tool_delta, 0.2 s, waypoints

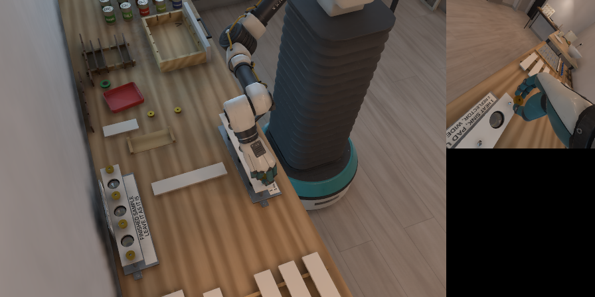R 118 1032 673, 2 100 -3, 57 -4 -82, 18, tips 15 31 124, 24 63 125, 6 65 125, -10 43 56, -22 42 50. Base. Camera 1158, 0 80 60, 100 0 0

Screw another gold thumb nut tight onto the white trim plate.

R500497498499500500485t501518494i498491497m500491496r500500500l501500500 B500500499
